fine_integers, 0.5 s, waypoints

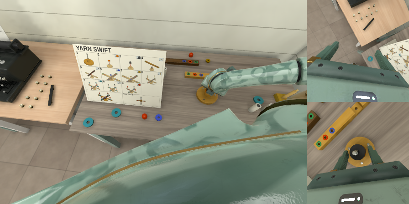R 323 -459 77, 26 -43 -87, -86 -51 -1, 58. L 419 383 333, 47 18 -86, 35 -94 -1, 110. Base. Camera 99 -25 638, 43 -18 -89, -39 -92 0
32267,-45861,7671,24409,-13963,6603,5753,41863,38316,33268,-28946,-5208,-7795,11000,0,0,0

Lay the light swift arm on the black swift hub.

32443,-46104,14166,24462,-13966,6495,5352,41884,38362,33324,-28985,-5323,-7831,11000,-10,18,-2
